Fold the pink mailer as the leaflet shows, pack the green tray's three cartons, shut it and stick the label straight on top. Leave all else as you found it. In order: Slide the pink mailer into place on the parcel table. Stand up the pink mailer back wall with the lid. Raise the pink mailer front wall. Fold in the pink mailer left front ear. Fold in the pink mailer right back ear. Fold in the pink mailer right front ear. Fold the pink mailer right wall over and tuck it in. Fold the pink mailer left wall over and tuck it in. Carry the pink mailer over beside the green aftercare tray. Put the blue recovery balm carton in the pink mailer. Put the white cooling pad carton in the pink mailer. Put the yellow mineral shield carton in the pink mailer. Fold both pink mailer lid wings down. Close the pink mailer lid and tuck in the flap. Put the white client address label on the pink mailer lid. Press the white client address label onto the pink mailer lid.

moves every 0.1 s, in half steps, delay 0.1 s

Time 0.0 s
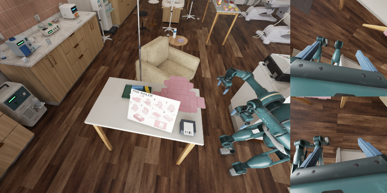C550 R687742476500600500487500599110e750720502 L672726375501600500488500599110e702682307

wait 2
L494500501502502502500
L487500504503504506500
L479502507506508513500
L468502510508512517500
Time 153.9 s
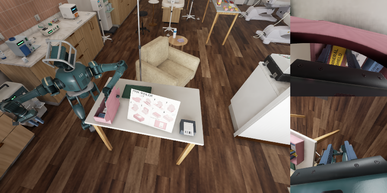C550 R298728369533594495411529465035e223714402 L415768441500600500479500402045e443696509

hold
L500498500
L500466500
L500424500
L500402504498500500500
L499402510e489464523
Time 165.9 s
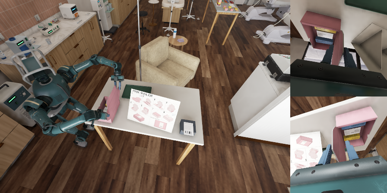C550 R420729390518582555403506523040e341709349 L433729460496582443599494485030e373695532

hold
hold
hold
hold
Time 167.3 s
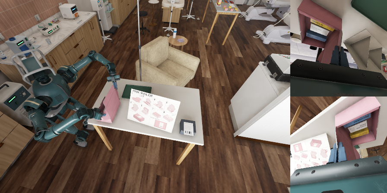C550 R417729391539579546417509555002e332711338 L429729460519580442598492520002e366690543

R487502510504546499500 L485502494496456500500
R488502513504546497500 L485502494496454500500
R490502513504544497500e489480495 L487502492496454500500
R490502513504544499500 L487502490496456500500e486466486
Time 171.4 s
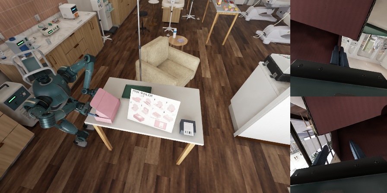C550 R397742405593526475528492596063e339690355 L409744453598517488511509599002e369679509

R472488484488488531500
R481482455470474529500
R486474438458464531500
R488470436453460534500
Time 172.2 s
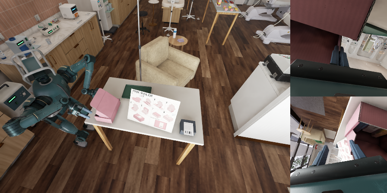C550 R388730390575565488482538590063e307678336 L409744453598517488511509599002e369679509

R515440506472456547500
R518446520476454549500
R519456539480452550500
R523466559486452551500
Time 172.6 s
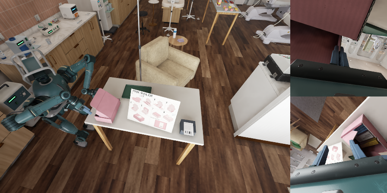C550 R392717392551586493440541569063e310671343 L409744453598517488511509599002e369679509

R527474578490452549500
R529480590494450548500e593500610
R530486602497454544500e589510628
R531496611498466532500e576520632
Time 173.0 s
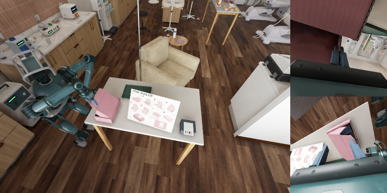C550 R397711408517599499408516537063e330669363 L409744453598517488511508599002e370679509

R530506615500478520500e560528632
R528512612499490508500
R523514594
R512508546500500498500
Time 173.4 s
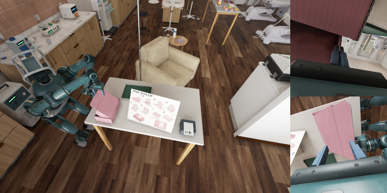C550 R404711432499600500402499519063e344675392 L409744453598517488511508599002e369679509

R505502511
R502500498
hold
R502502498
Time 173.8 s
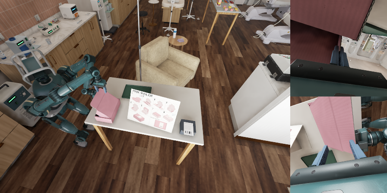C550 R405713439500600500402500519063e345677398 L409744453598517488511508599002e369679509

R500516496
R499532494
R497538492500498500500
R497538494
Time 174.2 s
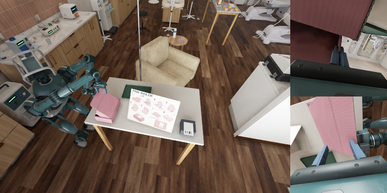C550 R405717438500600500402500519063e346677396 L409744453598517488511508599002e369679509

R490534497
R486536500
R488540500
R494544499498500498500
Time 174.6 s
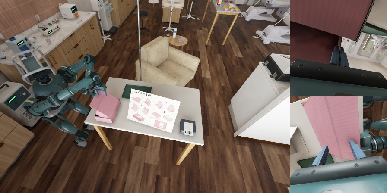C550 R403724438500600500402500518063e346678390 L409744453598516488511508599002e370679508

R502542498497500492500
R510536497496500483500
R517530494495500473500
R519522494494498469500e482478482
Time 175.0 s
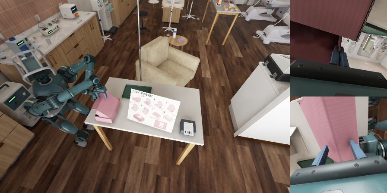C550 R403731438508600499402508519063e346679386 L409744453598516488511508599002e370679509

R513514496495498479500
R508512497
R500504498500502504500
R492496499502502514500
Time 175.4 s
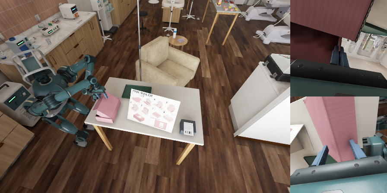C550 R404732437518598497403518517063e343675384 L409744454598516488510508599002e370679508

R492494501501500510500
hold
hold
hold
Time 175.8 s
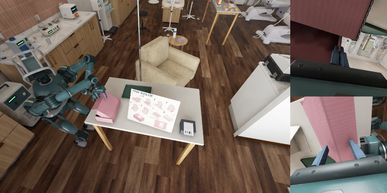C550 R403731437512599498402512518063e344676385 L409744454598516488510508599002e370679509

L500498500498500500518
hold
hold
hold
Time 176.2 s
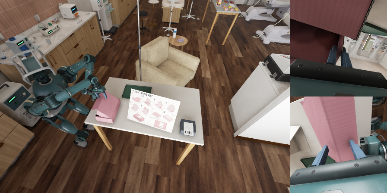C550 R402731437512599498402512518063e344676385 L409743454598516488510509599018e370679509

L496502500502500502500
L477498503503500521500
L457494507507500539500
L456494511507502539500
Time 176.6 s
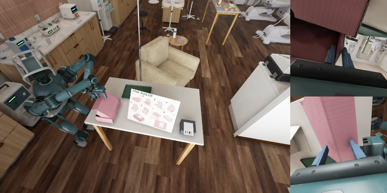C550 R402731438512599498402512518063e344676385 L406743454596526489509508599020e368677511

L469496518504504533500e470472561
R504506499 L496502550498510532500e462488612
L518506579494514535500e449518669
L540510584487516541500e445564683
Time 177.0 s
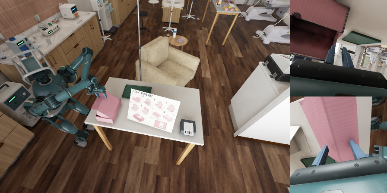C550 R402731437512599499402512518063e344676385 L401743462585551485513509599020e362672527

L557514564481516540500e455592652
L575514542477514539500e476592598
L578510522475510535500e496572548
L553504509483506522500e504542519
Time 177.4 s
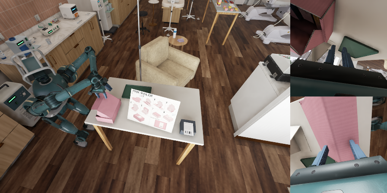C550 R403731438512599498402512518063e344676385 L415745474564570467517529594020e353688559

L516502502
hold
hold
L504502499498502504480
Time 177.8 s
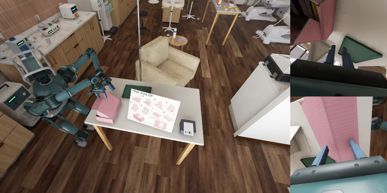C550 R403731438512599498402512518063e344676385 L419746475559572463517534592020e353694561

L528512487490512519500
L556520475478520533500e537534478
L568522468473524541500e555556465
L566522468471526541500e561556449
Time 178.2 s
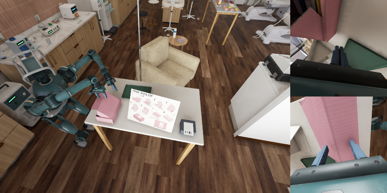C550 R403731438512599498402512518063e344676385 L427748471541576449519547586000e357697559

L561518467471526539500e560556437
L556514471473522535500
L545514465476520531500
L534516452477518525500
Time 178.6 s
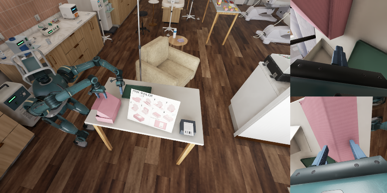C550 R403731438512599498402512518063e344676385 L440752464508571430516569571000e370709545

L527520445475516523500
L512522433477512519500
L496524421480508512500
L486524416481506508500
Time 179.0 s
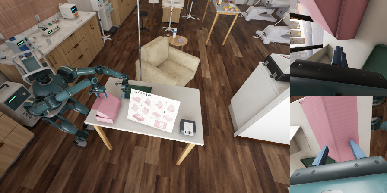C550 R403731437512599498402512518063e344676385 L443757450488557418511582556000e379720523

L484524421483504508500
L477520443489502505500
L473512470496500501500
L481504490498500500500
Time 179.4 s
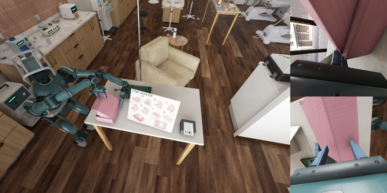C550 R403731437512599498402512518063e344676385 L438761435484547413509588547000e380727514

hold
L498500500
hold
hold
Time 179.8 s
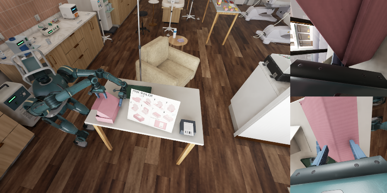C550 R403731437512599498402512518063e344676385 L437761434484547413509588546000e380727517

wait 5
R502514498500500498500
R504528499499500494500
R504534499497502490500
R506530499498502488500 L500500500
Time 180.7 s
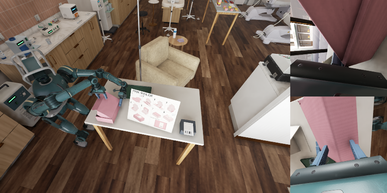C550 R403733437514599498403514518063e344677384 L436761434483547413509588546000e380727517

R513522496498500484500
R519516496497500479500 L500500500
R519520496496500483500
R514526498498500488500
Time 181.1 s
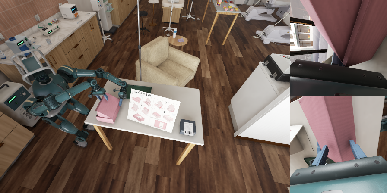C550 R404738437524597496405525518064e343676382 L437761435483547413509588546000e380727517

R510530497
R506530499499500494500
R502530498497500490500
R498528500498500486500
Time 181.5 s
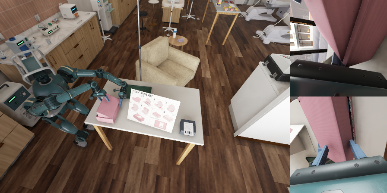C550 R406744437529595494406530517064e344677382 L437761435483547413509588546000e380727517

R496522500498502484500
R496518500498502486500
hold
hold
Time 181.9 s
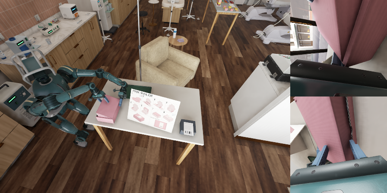C550 R405748437539592493410539517064e343676382 L437761435483547413509588546000e380727517

hold
R494500501501500506527
R486500502502500514500
R482506502502500514500
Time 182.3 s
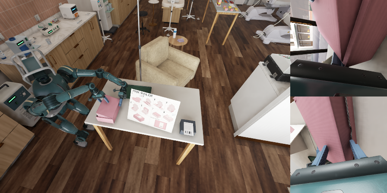C550 R404748437538592493409538518067e343676382 L437761435483547413509588546000e380727517

R481510504502500514500
R481516504505500523500e510516501
R483526504506500529500
R490530503503500523500
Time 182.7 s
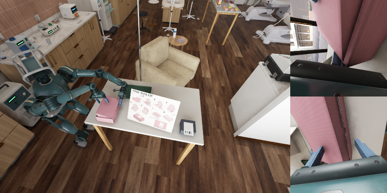C550 R400750438525597495405526518091e344678381 L436761434483547413509588546000e380727517

R494528501502500514500
R496526501
R496524500
R498516500
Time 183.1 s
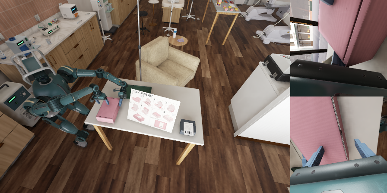C550 R399755438515599498403515519091e347683382 L437761435483547413509588546000e380727517

hold
hold
R497476496500498504460 L508460515
R496444485500496500460 L512422532
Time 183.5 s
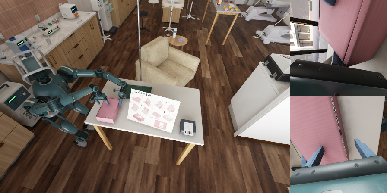C550 R399756438516599498403516519091e347682381 L436761435483547413509588546000e380727517

R496436451502492484460 L502420545500498500500
R490458416502484470460 L486444551500496500500
R489472394503480462460e424470382 L473456567500494500500e474472596
R487478392503480458468e412484380 L460462580500492500500e462474608
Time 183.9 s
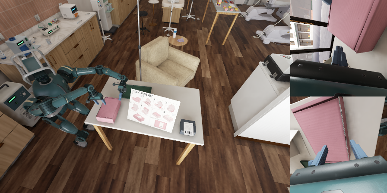C550 R398745427528596499405527512062e339676369 L437746444485547413508588546000e378720526

R487480394503480458500e406506381 L451466583500490500500
R485482393503478460500e398528380 L446472580500490500500
R485482391503478460500e391550386 L436478575500490500500
R485480393503480458500e382572395 L427486569500488500500
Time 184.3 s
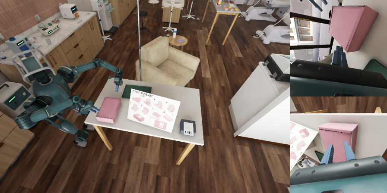C550 R395740404556582509418557499030e318677343 L427739461492547412505588547000e368715550

R485478395503480458500e374592408 L423492565500488502500
R483478395503480458500e369618421 L420494563500488502500
R485478395505480458500e376636446 L422494559500488500500
R484482399503482462500 L429496554500490500500
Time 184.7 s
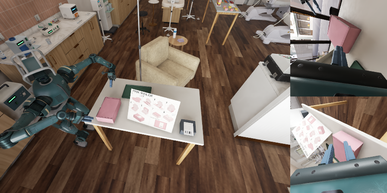C550 R391735380578559521441580489030e290697322 L410736476501547412500588547000e350715570

R490488434501490476500 L456500533500494500500
hold
L502502500
hold
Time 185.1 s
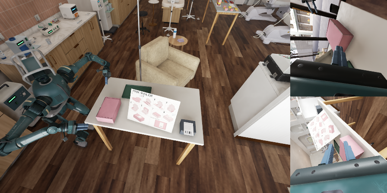C550 R389732366585543529459590486030e274714318 L400735484506547412497588547000e337716578

R498500498
hold
hold
B499498503
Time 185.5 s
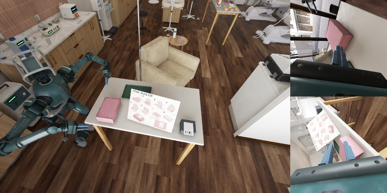C550 R389732366585544528458590486030e274714318 L400735484506547412497588547000e338716577

B499494506
R500500500 B498491509
B497488511
B496486514
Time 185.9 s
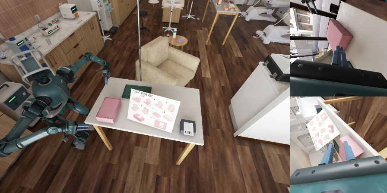C550 R389732366585544530459590486030e276714316 L399736484507547412497588547000e335716576

B496483517
B495481519
B495478522
B494476524
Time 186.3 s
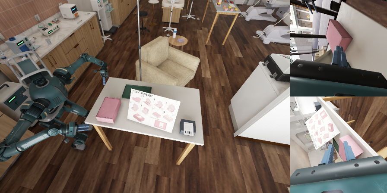C550 R391732365583544534459590484030e280714310 L394736483511547412494588547000e325716572

B494473526
B493471529
B493470531
B493467533
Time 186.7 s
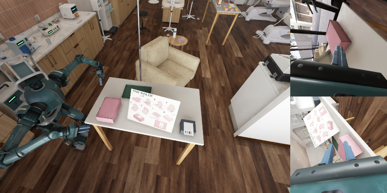C550 R393732363580544540461590481030e286713299 L387735481518547414491588546000e311716564

B492466533
B492465535
B492464536
B492463538
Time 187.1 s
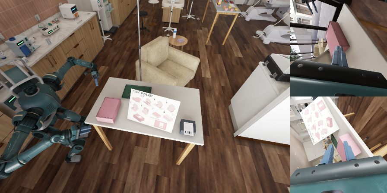C550 R395732361576544549463590477030e296714287 L377735478527547416486588545000e293716553

B491462538
B491461538
B491460539
B492460539
